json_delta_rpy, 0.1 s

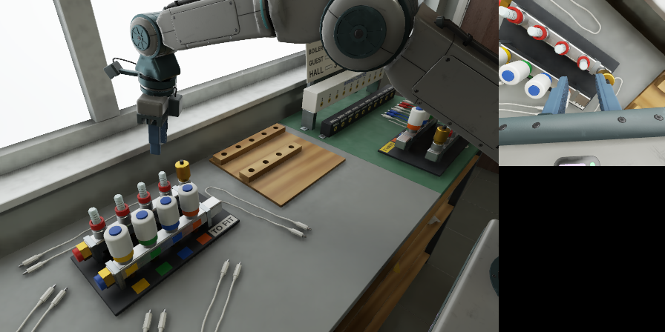R 739 223 216, 12 10 -99, 66 -75 0, 37. Base. Camera 189 502 571, 57 -58 -58, -71 -70 0

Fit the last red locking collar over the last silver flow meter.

{"arm": {"position": {"x": -17.7, "y": -5.8, "z": 7.3}, "rotation": {"roll": 0.0, "pitch": -0.1, "yaw": 0.2}, "grip": 0.70}}
